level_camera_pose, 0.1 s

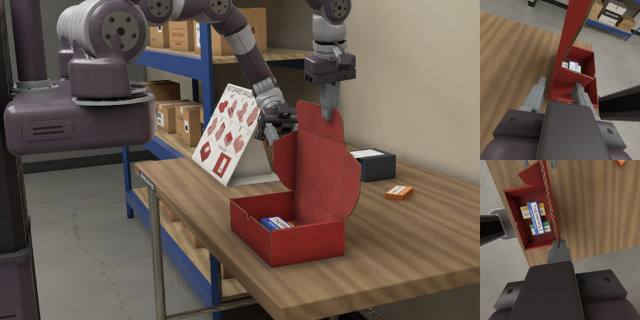R 181 200 1280, 2 98 20, 94 -9 33, 2. L 112 311 1451, 23 57 -79, -93 -10 -35, 55. Base. Camera 494, -1 23 97, 100 3 0
R545550570502598520594491533002 L528578613523557421407490465055 B500500500

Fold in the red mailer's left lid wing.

R545550570503598520594491532000 L529578609524554420405495468055
